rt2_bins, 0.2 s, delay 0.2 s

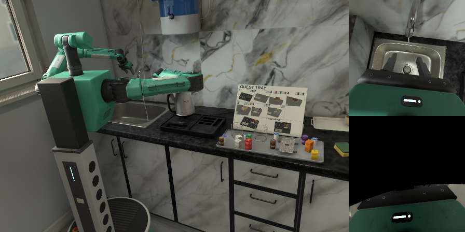R 506 -402 189, 20 -30 -93, -84 -54 -1, 29. L 751 30 332, 58 -1 -81, -22 -96 -14, 56. Base. Camera -1145 -949 804, 87 29 -39, 28 -96 -10

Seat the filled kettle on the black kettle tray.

0 128 128 128 128 128 128 255 128 128 128 128 128 128 124 128 128 128
